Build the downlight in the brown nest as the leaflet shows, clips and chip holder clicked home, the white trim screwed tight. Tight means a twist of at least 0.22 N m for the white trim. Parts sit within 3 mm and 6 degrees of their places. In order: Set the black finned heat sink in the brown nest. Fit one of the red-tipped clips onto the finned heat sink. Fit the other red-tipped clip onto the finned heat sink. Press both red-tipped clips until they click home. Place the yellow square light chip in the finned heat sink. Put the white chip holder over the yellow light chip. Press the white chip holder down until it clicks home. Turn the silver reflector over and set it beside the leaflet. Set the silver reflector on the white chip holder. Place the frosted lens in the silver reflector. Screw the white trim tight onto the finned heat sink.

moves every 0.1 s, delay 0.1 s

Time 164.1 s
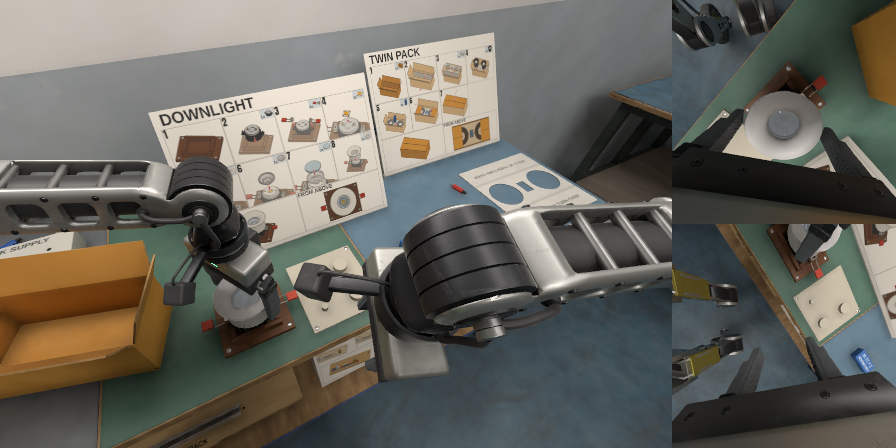C546 R512590290483596523491475596058e591549289 L465609313500600501406499535106e397542292 E506546

L500500500500448500500
L500500500500448500500
L500500500500448500500
L500500500500449500500
L500500500500449500500
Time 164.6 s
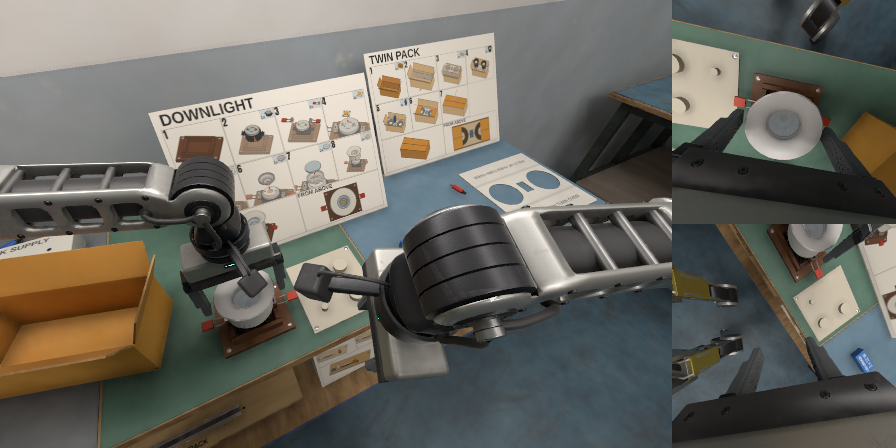C546 R512591290483596523491475596058e591549289 L465609313499600500413499451106e398544292 E506546

L500500500500448500500
L500500500500448500500
L500500500500448500500e499502499
L500500500501448500500
L500500500501448500500
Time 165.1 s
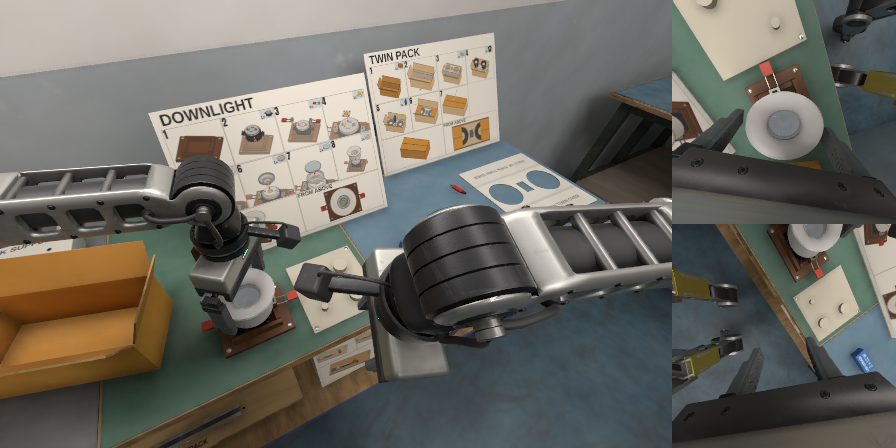C546 R512590290483596523491475596058e591549289 L465608313499600500500500400106e397546291 E506546

L500500499500448500500
L500500500500448500500
L500500501500449500500
L500501500500449500500
L500500500500448500500e499503498
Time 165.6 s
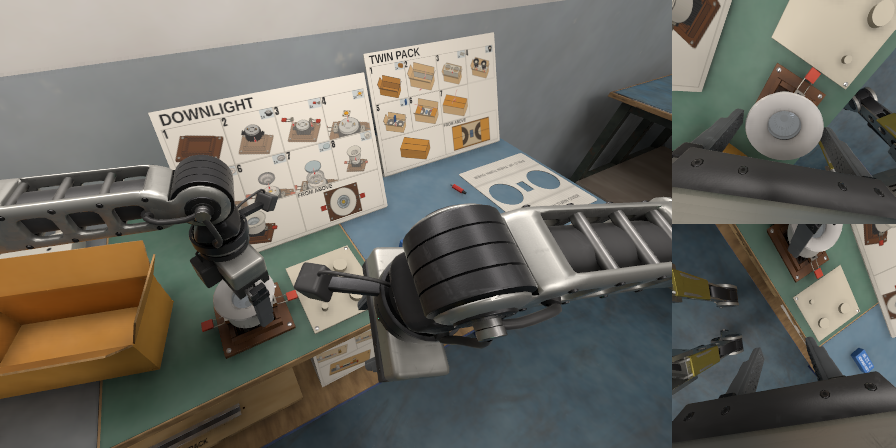C546 R512590290483596523491475596058e591549289 L465608313500600499576500436106e397549290 E506546

L500500500500449500500
L500500500500457500500
L500500499500467500500
L501500500500481500500
L500500500
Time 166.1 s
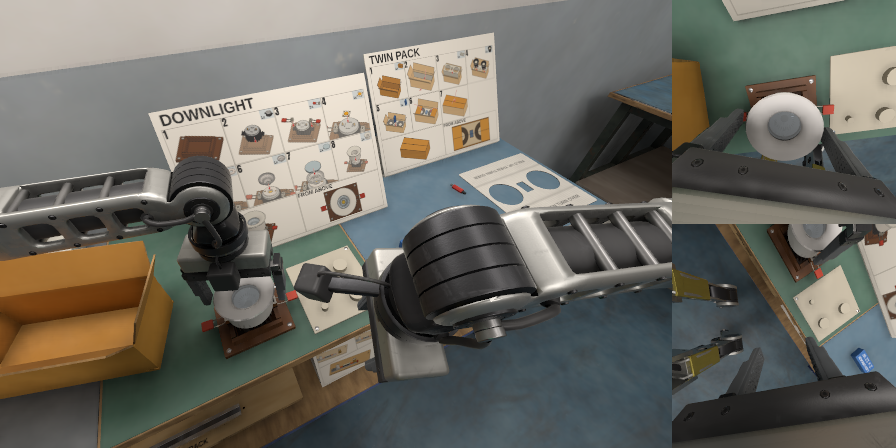C546 R512591290483596523491475596058e591550289 L465609313501600500599500517106e397552289 E506546

hold
hold
L500500500500500500481
hold
hold
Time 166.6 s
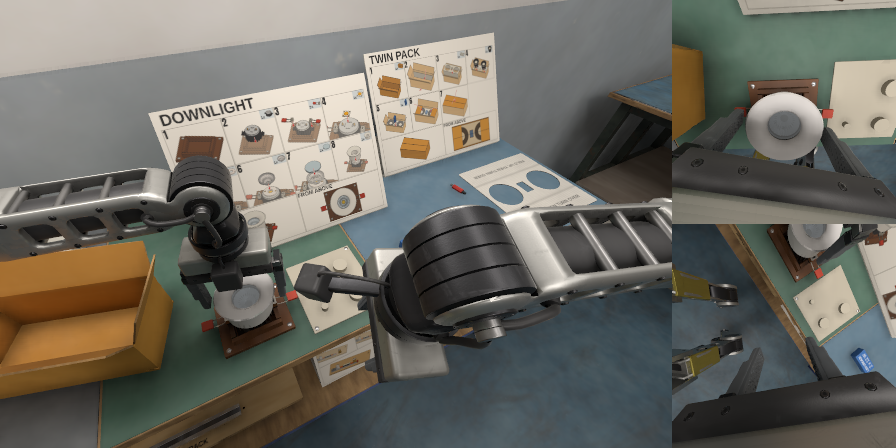C546 R512591290483596523491475596058e591550289 L465609313500600499598500519094e397552289 E506546

hold
L500500500500507500500
L500500500500519500494
L500500500500533500500
L500500500500544500500
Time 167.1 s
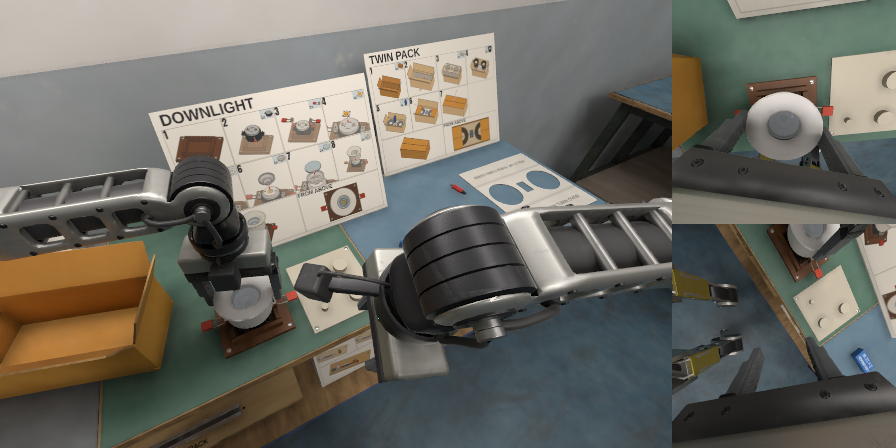C546 R512591290483596523491475596058e591550289 L465609313500600499600500506092e397552289 E506546

L500500500500550500500e500492503
L500500500500552500500
L500500500500552500500
L500500500500552500500
L500500500500552500500
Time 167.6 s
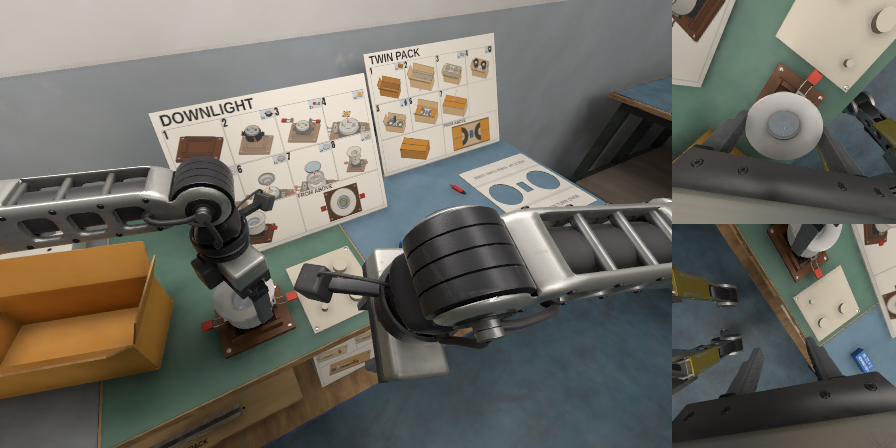C546 R512591290483596523491475596058e591550289 L465609313500600499560500420092e397548290 E506546

L500500501500552500500
L500500501500552500500
L499500501500551500500
L499500501500551500500e499492502
L500500501500552500500
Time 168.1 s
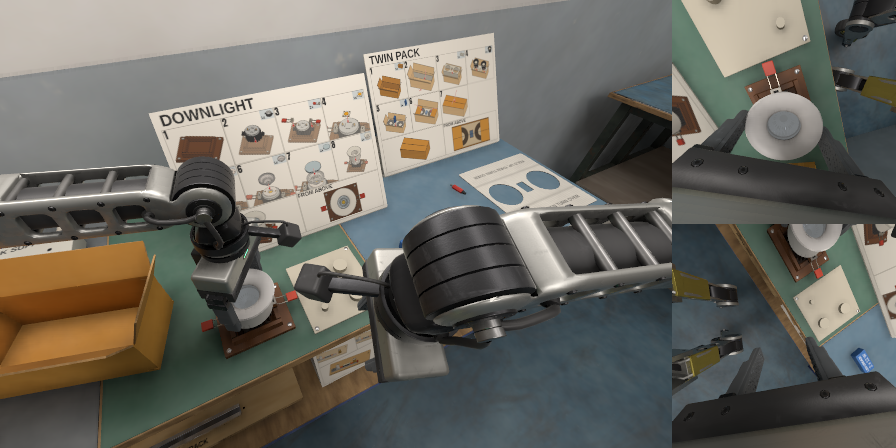C546 R512591290483596523491475596058e591550289 L465609313499600500469500405092e397546291 E506546

L500500501500552500500
L500500501500552500500
L500501500500552500500
L500501500500552500500
L500501500500552500500
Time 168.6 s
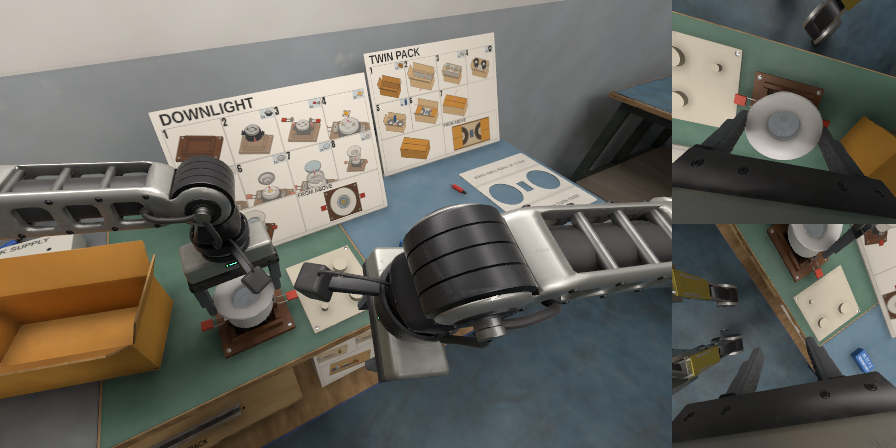C546 R512590290483596523491475596058e591549289 L465609313499600500404499472092e398543292 E506546

L500500501500552500500e501493502
L500500501500552500500
L500500501500552500500
L499501500500547500500
L499501500500539500500
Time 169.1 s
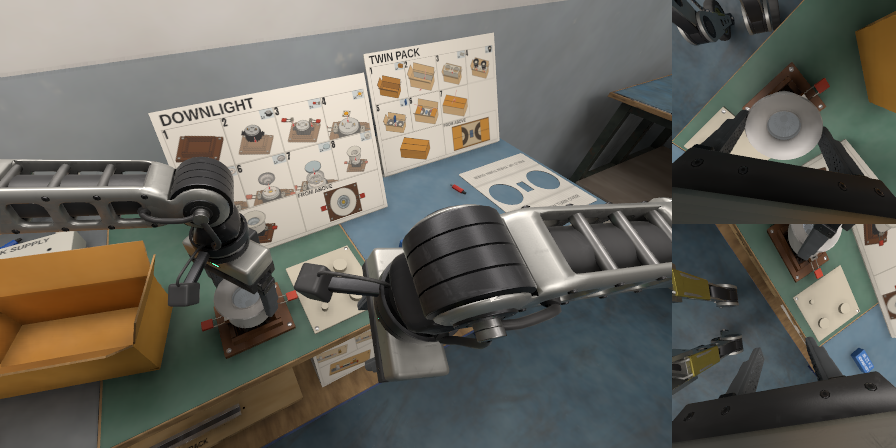C546 R512591290483596523491475596058e591549289 L465609314500600501417500555092e397541292 E506546

L500500500500526501500
L500500501500512501500
hold
hold
L500500501501500500514
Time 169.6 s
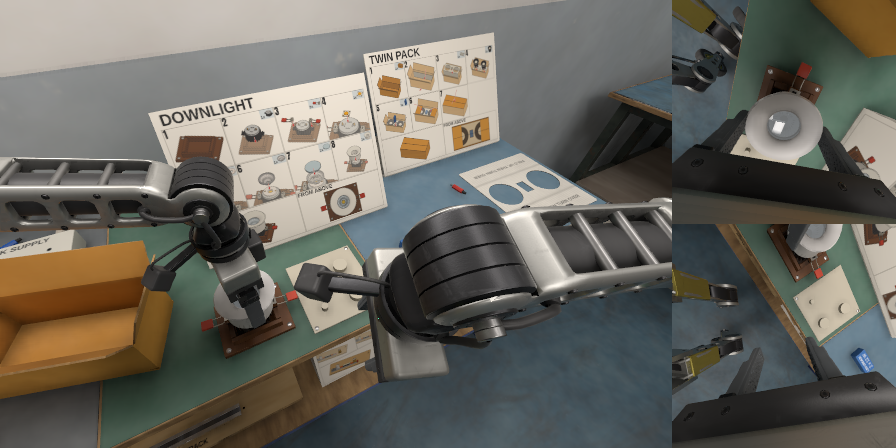C546 R512591290483596523491475596058e591550289 L465609313500600500445500584092e398540293 E506546

hold
hold
L500500499
L500500499500498500500
L500501500500487500500
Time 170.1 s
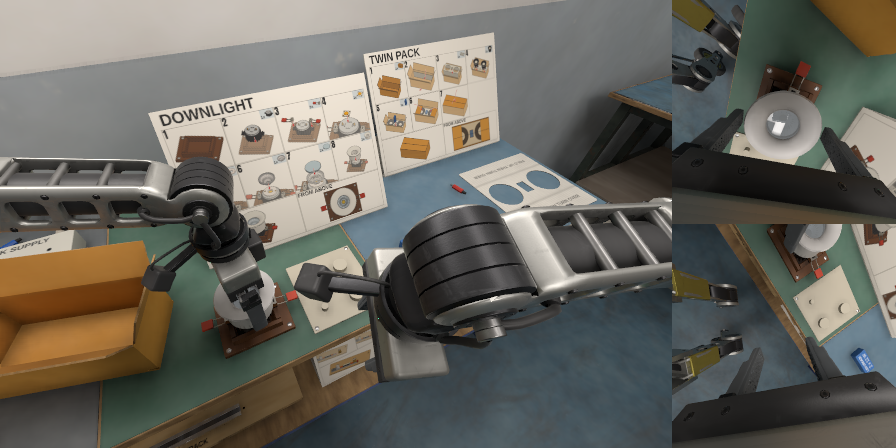C546 R512591290483596523491475596058e591549289 L465609314500600501445499584106e397540293 E506546

L500501500500474500500
L500500500500462500500
L500499500500453500500e500501500
L500500500500449500500
L500500500500448500500
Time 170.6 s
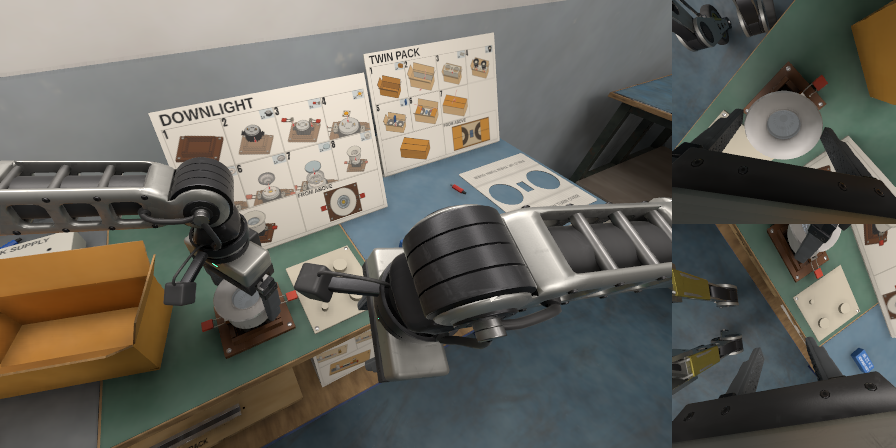C546 R512590290483596523491475596058e591549289 L465609314500600501406499535106e398541292 E506546

L500500500500448500500
L500500500500448500500
L500500500500449500500
L500500500501449500500
L500500500500448500500e500503499
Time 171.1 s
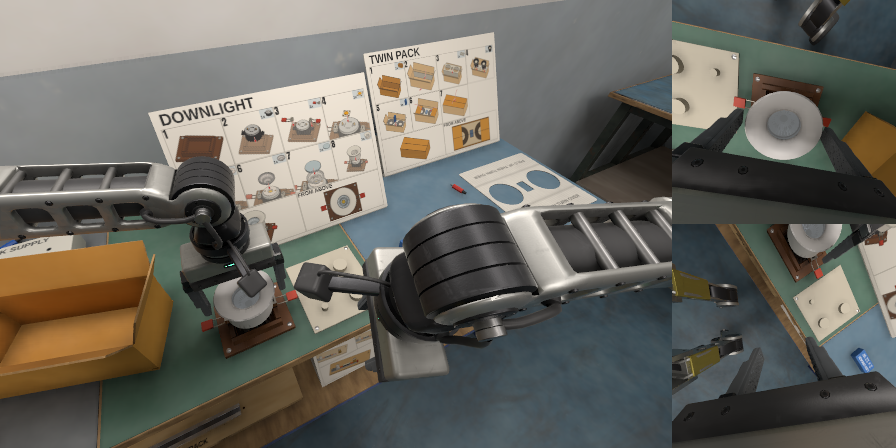C546 R512590290483596523491475596058e591549289 L465609314499600500413499452106e398544292 E506546

L500500499500448500500
L500500500500448500500
L500501500500449500500
L500500500500449500500
L500500500500448500500e499502499
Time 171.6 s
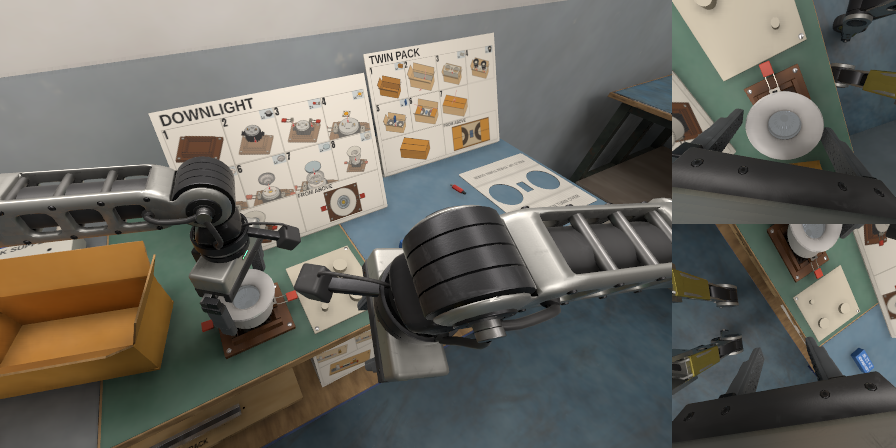C546 R512591290483596523491475596058e591550289 L465609314499600500490500401106e398547291 E506546

L500500500501448500500
L500500500501448500500
L500500499500448500500
L500500500500450500500
L500500501500457500500
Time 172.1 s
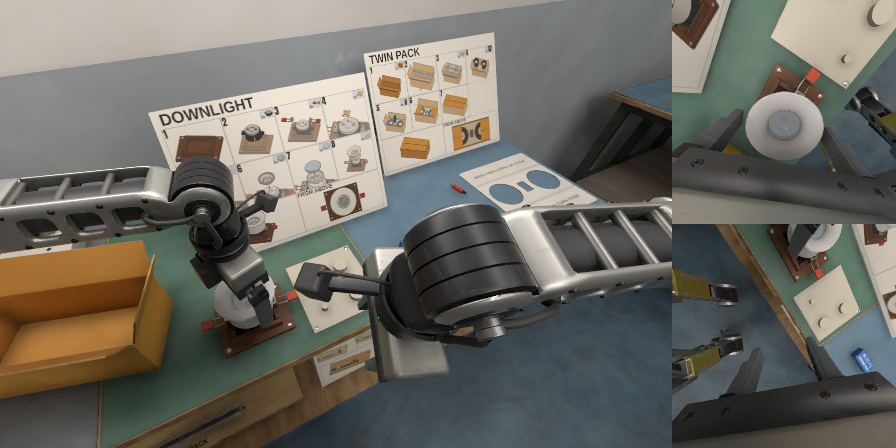C546 R512590290483596523491475596058e591549289 L465609313500600500582500442106e397550290 E506546

L500500500500467500500
L500500500500481500500
hold
hold
hold
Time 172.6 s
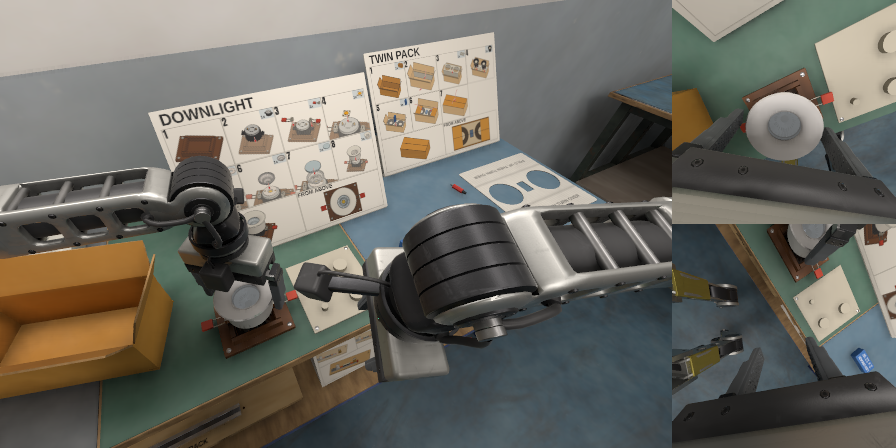C546 R512590290483596523491475596058e591549289 L465609313500600500598500480106e397551289 E506546

L500500500500500500480
hold
hold
hold
L500500500500507500500
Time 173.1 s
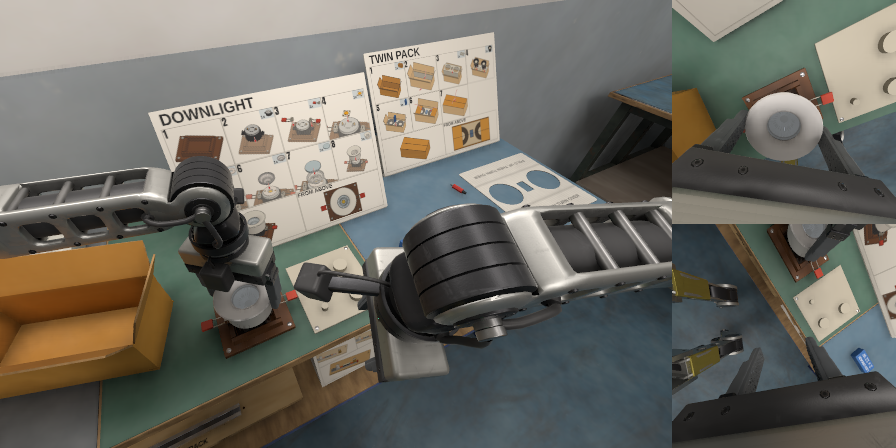C546 R512590290483596523491475596058e591549289 L465609313500600500598500480093e397551289 E506546

L500500500500520500500
L500500500500533500500
L500500500500544500500e500494502
L500500500500550500500
L500500500500552500500
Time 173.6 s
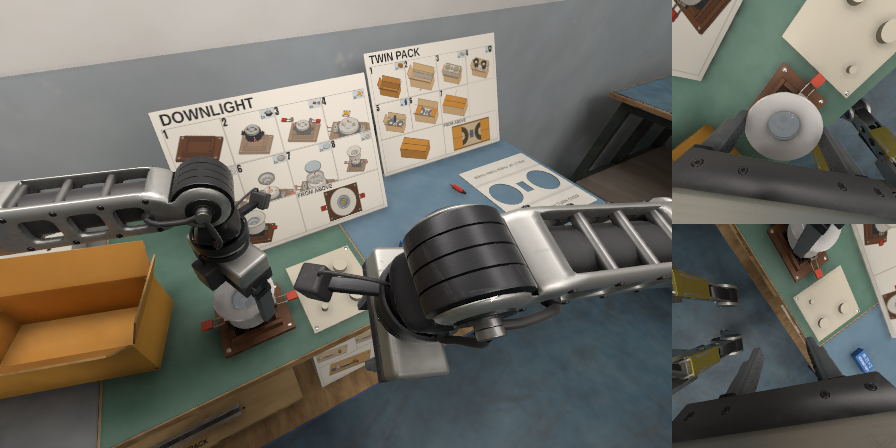C546 R512591290483596523491475596058e591549289 L465609313500600500566500425093e397549290 E506546

L499500500500552500500
L499500500500552500500
L499500500500553501500e501493503
L499500500500553501500
L500500500499552500500
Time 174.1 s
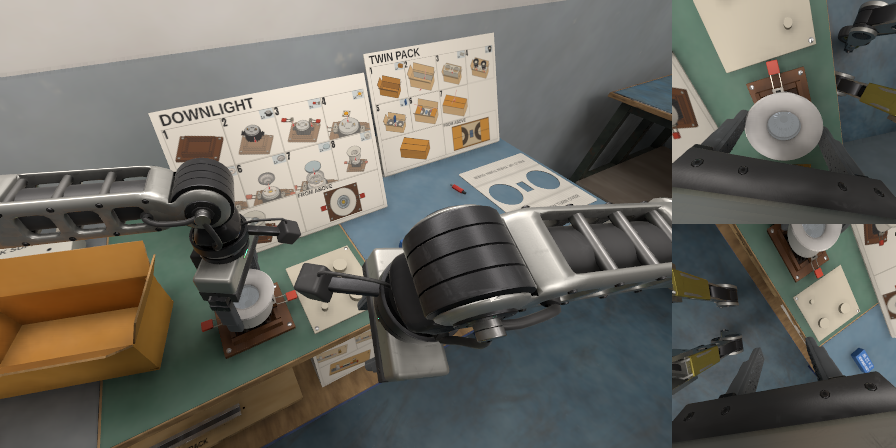C546 R512591290483596523491475596058e591549289 L465609313499600501484500401093e397547291 E506546

L500500500499552500500
L499500500500552500500
L499500500500553501500
L499500501500553501500e501492503
L500500501500552501500
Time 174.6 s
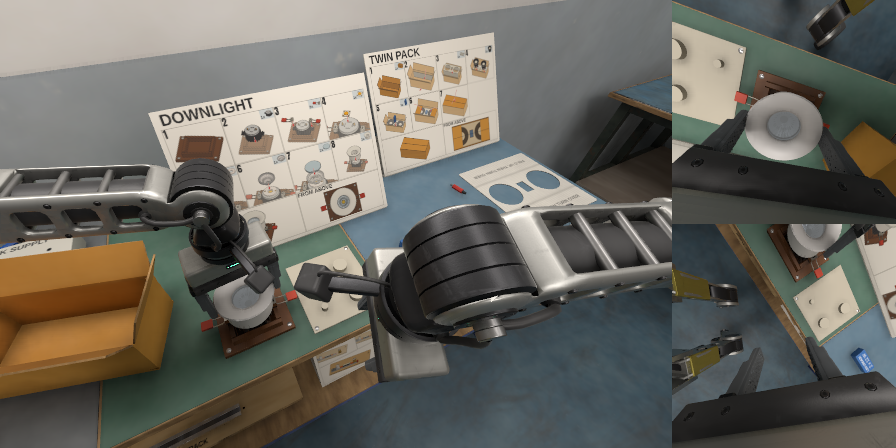C546 R512591290483596523491475596058e591549289 L465609313500600501410500457093e397544291 E506546

L500500501500547501500
L500500500500540501500
L499500500500532500500
L499500500500526500500
L499500501500521501500
